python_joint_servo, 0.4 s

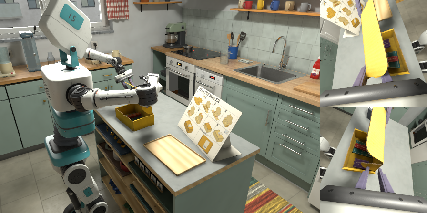R joints 103 47 -102 106 -74 53 -42, 497 -82 165, 19 51 -84, 97 5 24, 33. L joints 112 53 -114 111 -72 48 -40, 487 120 164, 23 -49 -84, -97 -4 -24, 35. Torso joints 397. Base. Camera -203 -1300 808, 49 76 -43, 84 -54 0
right.servo_j([1.795, 0.820, -1.788, 1.844, -1.291, 0.926, -0.736])
right.gripper.move(0.033)
left.servo_j([1.962, 0.920, -1.989, 1.940, -1.258, 0.832, -0.699])
left.gripper.move(0.035)
torso.move(0.397)
base.move(0.000, 0.000, 0.000)

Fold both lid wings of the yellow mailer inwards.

right.servo_j([1.780, 0.815, -1.772, 1.801, -1.253, 0.947, -0.803])
right.gripper.move(0.049)
left.servo_j([1.961, 0.920, -1.990, 1.940, -1.259, 0.830, -0.698])
left.gripper.move(0.034)
